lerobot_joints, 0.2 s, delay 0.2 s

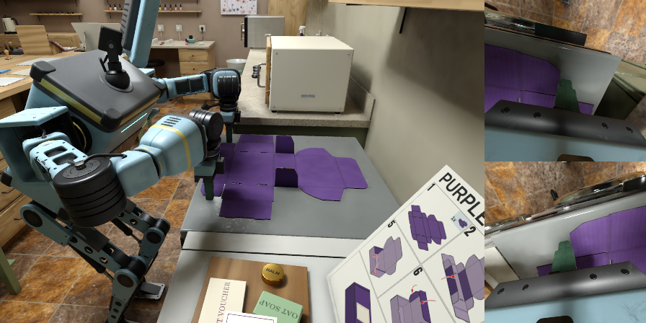R joints 132 42 -88 114 -83 95 -112, 474 -175 13, 1 -2 -100, -7 100 -2, 0. L joints 125 48 -79 120 95 -101 77, 448 204 12, 0 2 -100, -7 100 2, 0. Torso joints 277. Base. Camera 683 -837 491, -15 87 -48, 98 17 0
{"right_j1.pos": 132.1, "right_j2.pos": 42.2, "right_j3.pos": -88.3, "right_j4.pos": 113.8, "right_j5.pos": -83.2, "right_j6.pos": 94.6, "right_j7.pos": -112.2, "right_grip.pos": 0, "left_j1.pos": 124.7, "left_j2.pos": 47.9, "left_j3.pos": -78.9, "left_j4.pos": 120.4, "left_j5.pos": 94.8, "left_j6.pos": -100.8, "left_j7.pos": 76.8, "left_grip.pos": 0, "t1.pos": 277.4, "forward.pos": 0.0, "left.pos": 0.0, "turn_left.pos": 0.0}

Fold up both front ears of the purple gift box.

{"right_j1.pos": 132.0, "right_j2.pos": 41.0, "right_j3.pos": -88.1, "right_j4.pos": 113.4, "right_j5.pos": -83.1, "right_j6.pos": 94.6, "right_j7.pos": -111.3, "right_grip.pos": 0, "left_j1.pos": 124.6, "left_j2.pos": 46.6, "left_j3.pos": -78.7, "left_j4.pos": 119.9, "left_j5.pos": 94.8, "left_j6.pos": -100.5, "left_j7.pos": 77.7, "left_grip.pos": 0, "t1.pos": 277.3, "forward.pos": 0.0, "left.pos": 0.0, "turn_left.pos": 0.0}
